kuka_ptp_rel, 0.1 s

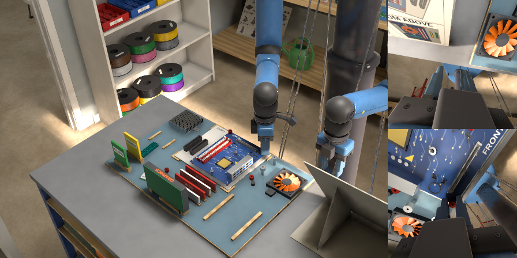R joints -37 -10 114 0 -104 87, 311 -43 46, 0 0 -100, -76 -65 0, 17. L joints -6 -22 130 0 -108 7, 290 193 85, 0 0 -100, 1 -100 0, 38. Torso joints 790. Base. Camera 1230 687 1088, -51 -59 -63, -71 70 -9

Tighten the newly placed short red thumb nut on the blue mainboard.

R: PTP_REL {A1 0.08, A2 -0.02, A3 0.12, A4 0.01, A5 -0.09, A6 -0.08}
R: GRIP(0.0)
L: PTP_REL {A1 -0.07, A2 -0.02, A3 0.03, A4 -0.01, A5 0.00, A6 0.06}
